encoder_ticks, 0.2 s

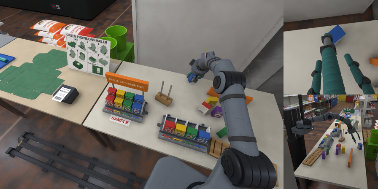R joints 14 -41 69 46 -20 42 -27, 805 236 117, 48 14 -86, 69 -67 28, 72. Torso joints 789. Base. Camera 3 207 814, 50 31 -81, 52 -85 0
2204,1581,2828,2576,1815,2520,1743,72,789,0,0,2048

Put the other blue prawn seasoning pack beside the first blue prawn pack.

2192,1607,2859,2547,1822,2492,1725,72,789,0,0,2048
